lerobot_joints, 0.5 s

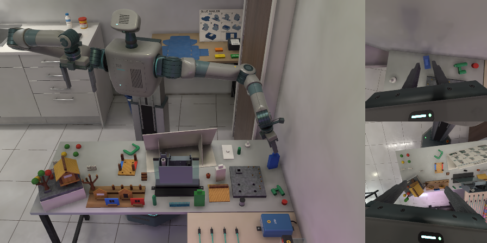R joints 129 34 -88 114 -51 97 -96, 425 -120 584, 0 0 -100, 0 100 0, 128. L joints 112 118 -120 95 -122 85 103, 175 853 161, -18 32 -93, 87 48 0, 41. Torso joints 810. Base. Camera 1633 743 1491, -74 -22 -63, -26 96 -2
{"right_j1.pos": 128.6, "right_j2.pos": 33.7, "right_j3.pos": -87.7, "right_j4.pos": 114.2, "right_j5.pos": -50.7, "right_j6.pos": 97.3, "right_j7.pos": -96.1, "right_grip.pos": 100, "left_j1.pos": 111.9, "left_j2.pos": 117.5, "left_j3.pos": -120.2, "left_j4.pos": 95.5, "left_j5.pos": -122.4, "left_j6.pos": 85.1, "left_j7.pos": 103.2, "left_grip.pos": 32, "t1.pos": 809.6, "forward.pos": 0.0, "left.pos": 0.0, "turn_left.pos": 0.0}

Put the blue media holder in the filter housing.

{"right_j1.pos": 128.6, "right_j2.pos": 33.7, "right_j3.pos": -87.7, "right_j4.pos": 114.2, "right_j5.pos": -50.7, "right_j6.pos": 97.3, "right_j7.pos": -96.1, "right_grip.pos": 100, "left_j1.pos": 111.9, "left_j2.pos": 117.5, "left_j3.pos": -120.7, "left_j4.pos": 95.1, "left_j5.pos": -122.6, "left_j6.pos": 84.4, "left_j7.pos": 103.3, "left_grip.pos": 32, "t1.pos": 809.6, "forward.pos": 0.0, "left.pos": 0.0, "turn_left.pos": 0.0}
